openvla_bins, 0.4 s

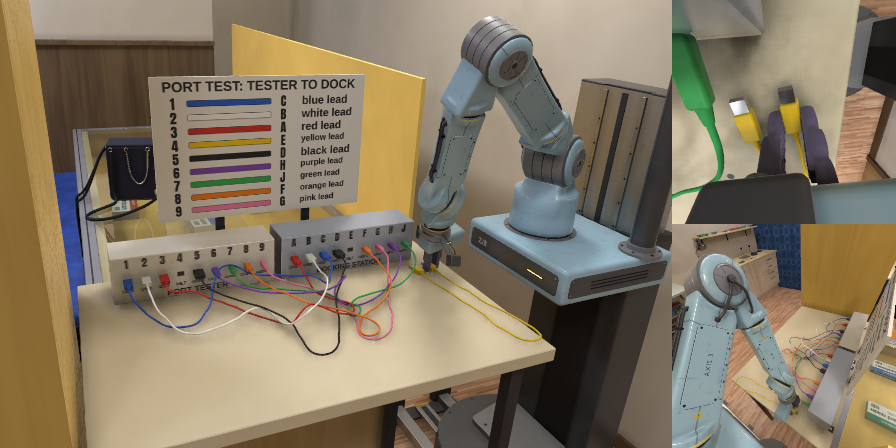R 214 95 1348, -5 81 58, 85 -28 45, 14. Base. Camera 599, 5 -93 -38

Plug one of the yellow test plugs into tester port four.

129 122 124 128 128 128 0 128 128 128
